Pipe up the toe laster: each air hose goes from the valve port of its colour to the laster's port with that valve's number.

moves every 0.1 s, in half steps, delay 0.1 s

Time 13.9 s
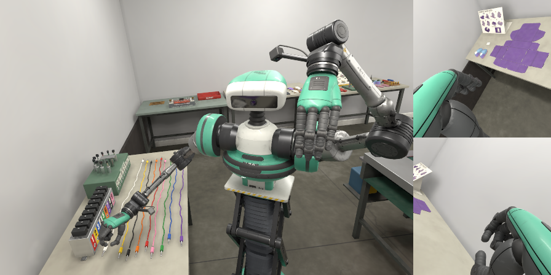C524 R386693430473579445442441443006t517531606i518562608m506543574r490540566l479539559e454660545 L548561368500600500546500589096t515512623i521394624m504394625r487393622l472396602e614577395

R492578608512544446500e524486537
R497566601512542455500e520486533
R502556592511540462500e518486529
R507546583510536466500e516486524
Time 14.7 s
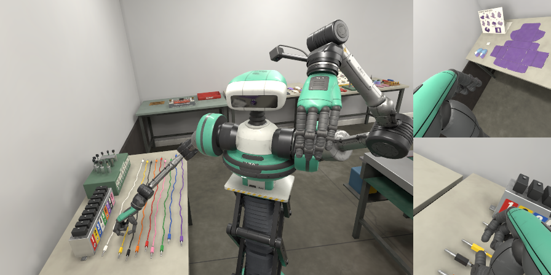C524 R387717469500593464401494484006t517531606i518562608m506543574r490540566l479539559e462654557 L548561368500600500546500589096t515512623i521394624m504394625r487393622l472396602e614577395

R504508522503510492500
R501504511503504496500
hold
hold
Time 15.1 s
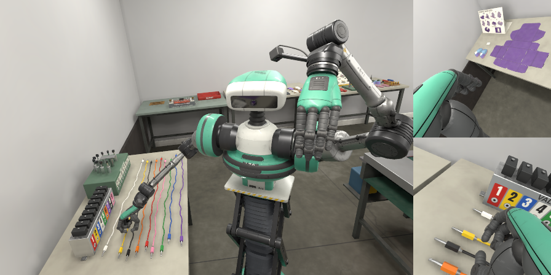C524 R388719474503594466400500491006t517531606i518562608m506543574r490540566l479539559e462653557 L548561368500600500546500589096t515512623i521394624m504394625r487393622l472396602e614577395

hold
R496498502500508500500
R494498505498518501500
R488496508496530502500
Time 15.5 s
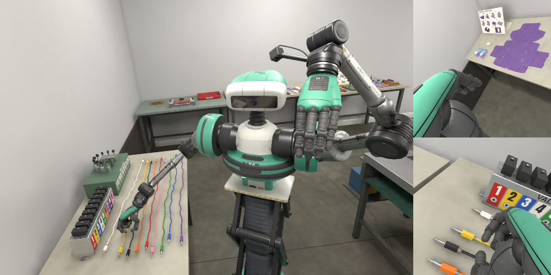C524 R387719474502594466400500495006t517531606i518562608m506543574r490540566l479539559e464656557 L548561368500600500546500589096t515512623i521394624m504394625r487393622l472396602e614577395

R482494513499542503500
R475492517499548503500e519542466
R469490519496548502500e511536464
R466486521496548502500e504534463
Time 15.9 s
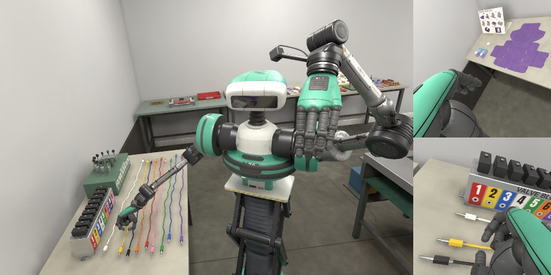C524 R382718477489593465403499526006t517531606i518562608m506543574r490540566l479539559e468665550 L548561368500600500546500589096t515512623i521394624m504394625r487393622l472396602e614576395

R465486524499550503500e497532457
R465484524499550503500e492528455
R464480522499548503500e484524452
R463482520499548503500e478520450
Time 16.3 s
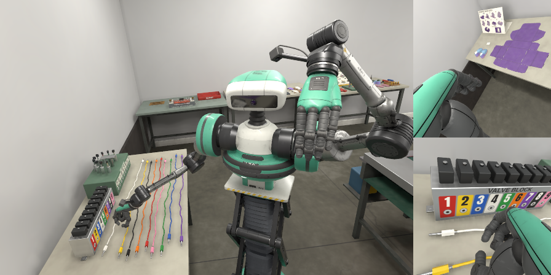C524 R374714482476592470419498559006t517531606i518562608m506543574r490540566l479539559e467671540 L548561368500600499546500589096t515512623i521394624m504394625r487393622l472396602e614577395

R463482520497550504500e473516449
R465482519496550502500
R467484520498548501500
R470484516499548503500
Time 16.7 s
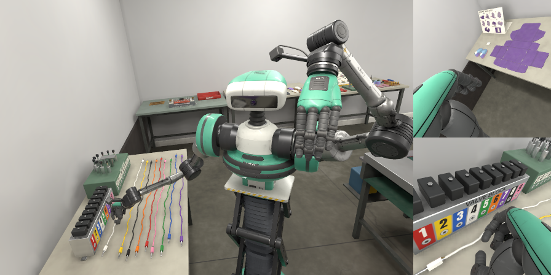C524 R365710487465591479447499585006t517531606i518562608m506543574r490540566l479539559e461674529 L548561368500600500546500589096t515512623i521394624m504394625r487393622l472396602e614577395

R473484513499548503500
R480488509498548501500
R486492507498544501500
R491494504499532503500
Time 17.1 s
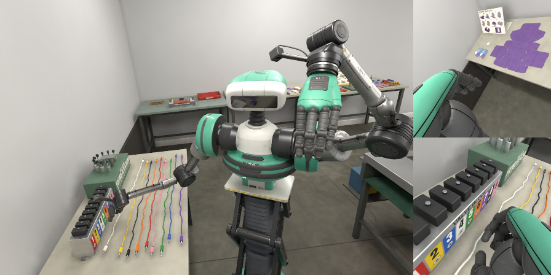C524 R360707490458590492480500598006t517531606i518562608m506543574r490540566l479539559e454673516 L548561368500600499546500589096t515512623i521394624m504394625r487393622l472396602e614577395

R495496503499520503500
hold
R500498500500502500500
hold
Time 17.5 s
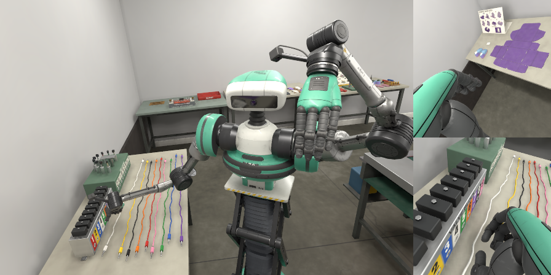C524 R359707491456590497493500600006t517531606i518562608m506543574r490540566l479539559e453673513 L548561368500600500546500589096t515512623i521394624m504394625r487393622l472396602e614577395

hold
R498502501 L500502500
R498512501e514522473 L499510498e500510500
R500526500e531550443 L499526498e499526498
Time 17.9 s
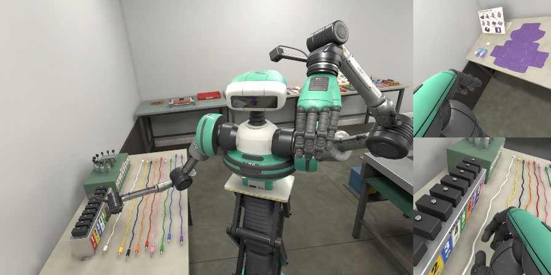C524 R358708491456590497493500600006t517531606i518562608m506543574r490540566l479539559e454674510 L548562368500600499546500589096t515512623i521394624m504394625r487393622l472396602e614577394

R502538499e534562428 L501538497e499538498
R501532497e530554428 L502534499e497534499
R499516498e525534432 L501516502e498520501
R500504500e519512451
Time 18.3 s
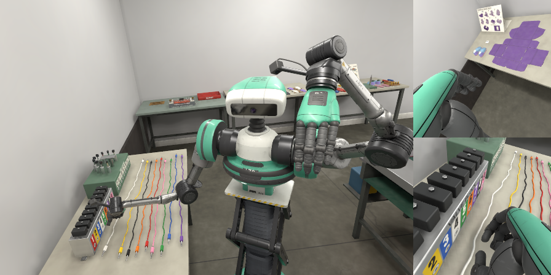C524 R359715491457590497493500600006t517531606i518562608m506543574r490540566l479539559e461685495 L548569367500600500546500589096t515512623i521394624m504394625r487393622l472396602e614584394

R501498502e509498478
hold
hold
hold
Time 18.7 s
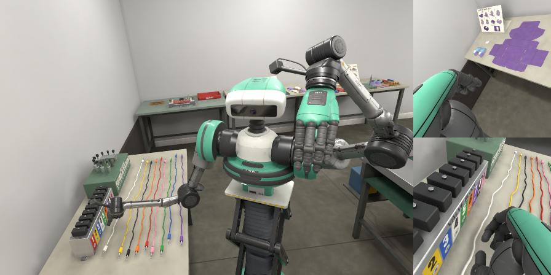C524 R359714491456590497493500600006t517531606i518562608m506543574r490540566l479539559e462685493 L548568368500600499546500589096t515512623i521394624m504394625r487393622l472396602e614584394

B503503501
B510509505
B519517509
B523521511
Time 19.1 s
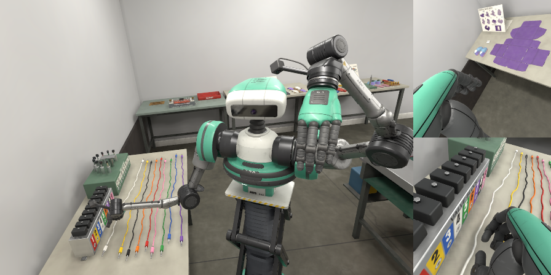C524 R359715484456590496491501600006t517531606i518562608m506543574r490540566l479539559e463685486 L551567365500600499544501590096t515512623i521394624m504394625r487393622l472396602e617584390

B521518509
B512511506
hold
hold
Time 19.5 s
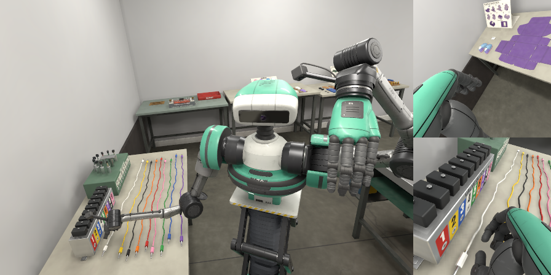C524 R363714469456590496490499599006t517531606i518562608m506543574r490540566l479539559e465685477 L557570351500600501542499591096t515512623i521394624m504394625r487393622l472396602e621584383

hold
hold
hold
hold
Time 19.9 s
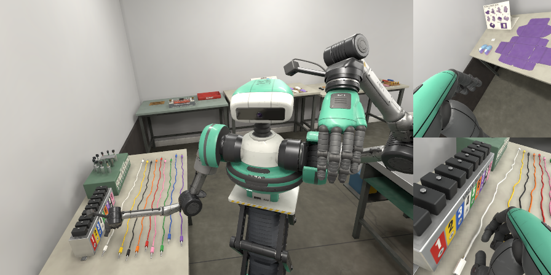C524 R362715473456590495490500599006t517531606i518562608m506543574r490540566l479539559e465685478 L555568356500600499543501590096t515512623i521394624m504394625r487393622l472396602e620584384

hold
hold
hold
R499502503
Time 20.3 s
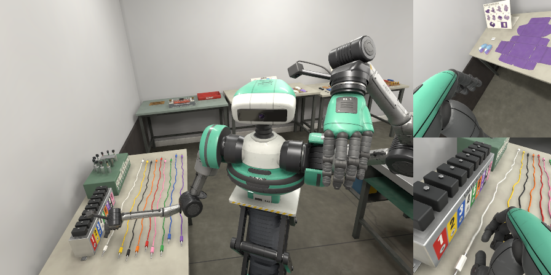C524 R362714472456590495490500599006t517531606i518562608m506543574r490540566l479539559e465685477 L556568355500600500543500590096t515512623i521394624m504394625r487393622l472396602e621584384

R500516500
R500534500
R499560503
R498574505
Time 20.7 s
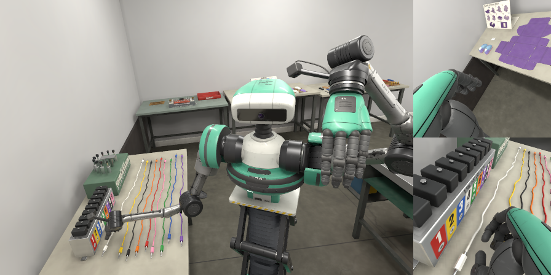C524 R362722472456590496490500599006t517531606i518562608m506543574r490540566l479539559e466686478 L556568355500600500543500590096t515512623i521394624m504394625r487393622l472396602e621584384

R500564504
R502542504
R501520502
hold
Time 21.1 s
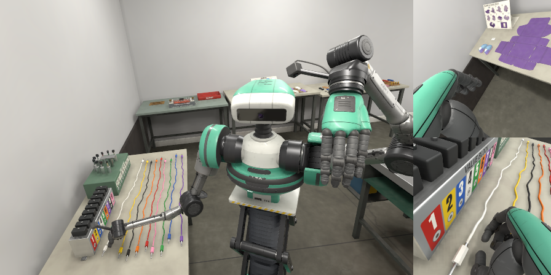C524 R362732473456590495490500599006t517531606i518562608m506543574r490540566l479539559e466686478 L555568355500600500543500590096t515512623i521394624m504394625r487393622l472396602e620584384

hold
hold
R492498497499490498500t500497500i499503500
R484498494501478497500t500494501i499506500
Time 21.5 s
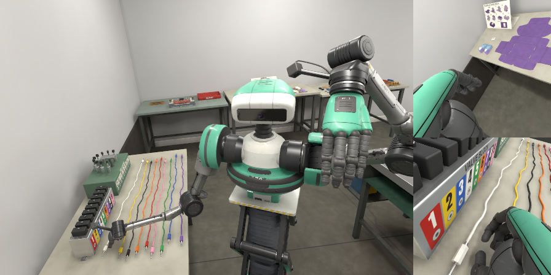C524 R361732473457590494487500599007t517531606i518563608m506543574r490540566l479539559e466686479 L556568355500600500543500590096t515512623i521394624m504394625r487393622l472396602e621584384

R482500495503470496500t500495500
R482502495502468495500
R485500496502466495500
R486502498501466497500
